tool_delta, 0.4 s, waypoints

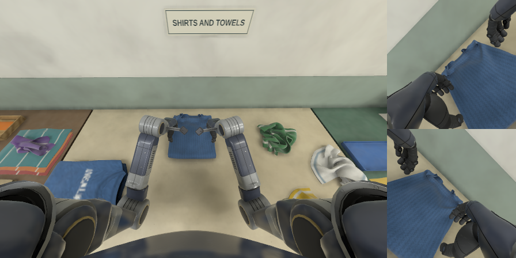R 92 563 363, 0 100 -3, -17 3 98, 57, tips 15 11 124, 21 83 126, 4 83 125, -13 84 121, -28 85 109. L -105 561 365, 0 100 -3, -17 -3 -98, 57, tips 15 -11 124, 21 -83 125, 4 -83 125, -13 -84 122, -27 -85 109. Base. Head 0 54. Camera 1482, 0 81 58, 100 0 0

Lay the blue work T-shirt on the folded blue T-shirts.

R507458500497500500499t500500500i500500500m500500500r500499500l500500500 L509542502503499500501t500500500i500500500m500500500r500500500l500501500 B500500500 E501500
